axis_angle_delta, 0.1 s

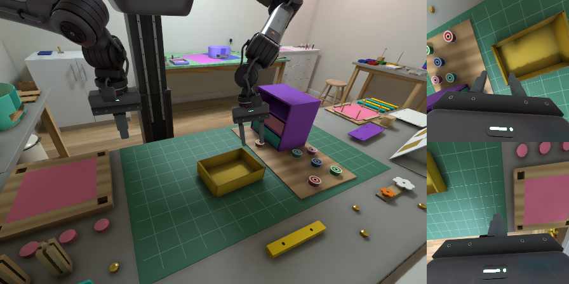R 358 -198 162, 0 0 -100, -10 -100 0, 0. L 477 173 102, 30 6 -95, -46 -86 -20, 49. Base. Camera 871 -225 455, -70 44 -56, 50 87 5

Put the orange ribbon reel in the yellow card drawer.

right position: -0.1 0.0 0.0
left position: 0.1 0.2 0.3; rotation: 0.47 0.43 -0.77 15.7; gripper: 5.2
base: 0.0 0.0 0.0
